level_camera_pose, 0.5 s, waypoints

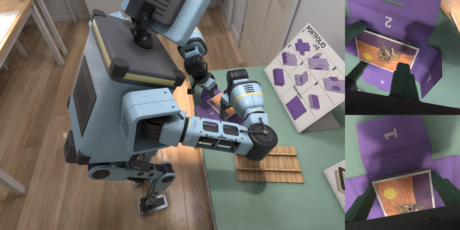R 220 901 732, 0 100 0, -83 0 -56, 93. L 137 856 802, 41 91 4, -54 21 82, 0. Base. Camera 918, -5 78 62, 100 6 0
R555725433500600500417500444093 L534714451541591504446521582000 B500500500

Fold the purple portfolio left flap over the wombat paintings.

R555727433500600500417500444084 L525711465534594501446519582000
